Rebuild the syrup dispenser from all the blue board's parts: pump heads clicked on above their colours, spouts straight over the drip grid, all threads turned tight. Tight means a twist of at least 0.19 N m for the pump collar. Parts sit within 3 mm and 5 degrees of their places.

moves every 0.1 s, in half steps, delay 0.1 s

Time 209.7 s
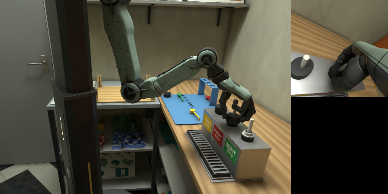C521 R588585435503600498593497464044t519524648i531587650m508588650r487552568e487572468

R497498500498518499500
hold
hold
R500498500t502515497i499492499m500492498
R501498498t501506499i499497499m500497499
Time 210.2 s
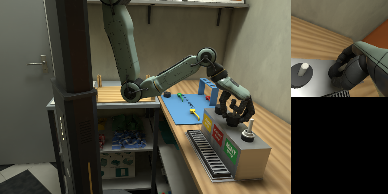C521 R588585435503600497588496452044t519524648i531587650m508588650r487552568e486573469

R507498501t500499500i500501500m500501500
R516500503501500498500
R523500506i500502500m500502500
R526500509t501503500i500502500m500502500
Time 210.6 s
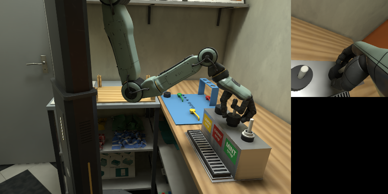C521 R590585435504600498588496452051t518518649i531588650m508588650r487552568e488572469

R531502507t502504500i500503500m500503500
R534502502t502504499i500505500m500504500r500499503
R535502495498500499500t501507499r500497507
R533502491t499509499r500497508
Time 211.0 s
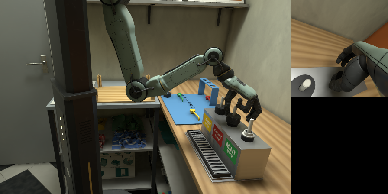C521 R596585437504600498588496452061t522512649i531592650m508592650r487551569e492571469

R531500484t496511499m500501500r500498508
R529502480
R524500471t492509499r500500503
R516500464t491506500
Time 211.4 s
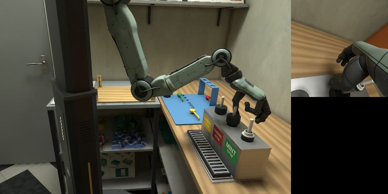C521 R603586435504600498587495452054t525521648i531594650m508594650r487548578e498570467

R506502458t490502500r500500501
R495502459t491498500
R481502464t494495500
R470502473t497493501
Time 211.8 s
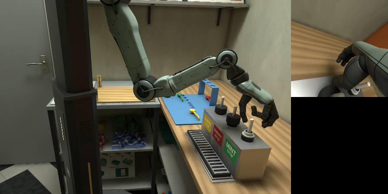C521 R604585426504600498588496452049t516526648i531594650m508594650r487548579e501568464

R466502485t501494501
R464502496t503493501
R464502506t504493501
R467502515t505492500
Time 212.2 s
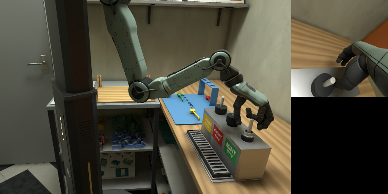C521 R596586423504600497588495452052t515522648i531594650m508594650r487548579e496570464

R474502523t505493500
R478502526t506494500
R486500530t507496501
R492502532t508499501
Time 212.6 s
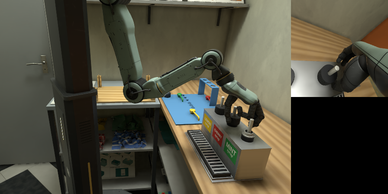C521 R590586427504600497588495453059t516515648i531594650m508594650r487548579e490572466

R500500531t508501501
R509502530t507504500
R516502528t505506500
R524500525t504507500
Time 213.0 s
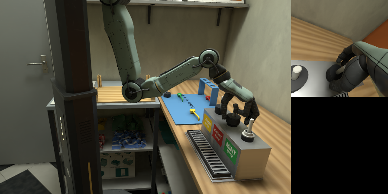C521 R590586433504600497588495452063t521512649i531594650m508594650r487548579e488572468

R529500518t502508500
R532500511t501510499
R533500501t499510499
R532500493t498511499
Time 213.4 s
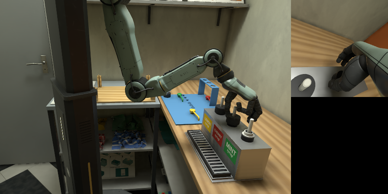C521 R596586437504600497588496452060t525514649i531594650m508594650r487548579e491571469

R533498485t495510499
R531498478t493509499
R526498472t492507499
R518498466t491503500
